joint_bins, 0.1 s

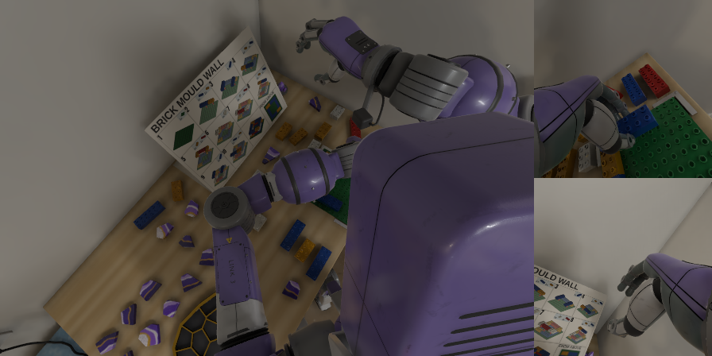R joints 121 52 -54 125 51 -82 55, 539 -138 398, 56 10 -82, 80 15 57, 48, tips 15 15 124, 24 78 125, 6 78 125, -10 40 66. L joints 105 -6 -88 91 52 -66 43, 409 -255 66, 0 1 -100, -53 85 1, 25, tips 15 -26 124, 24 -66 125, 6 -66 125, -10 -43 56. Torso joints 408. Base. Camera 228 95 769, 33 -13 -94, -42 -91 -2

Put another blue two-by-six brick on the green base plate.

128 128 128 128 128 128 128 128 128 128 128 128 128 128 128 128 128 128 128 128 125 127 125 126 125 131 129 28 128 128 128 128 128 128 128 128 128 128 128 128 127 128 128 128
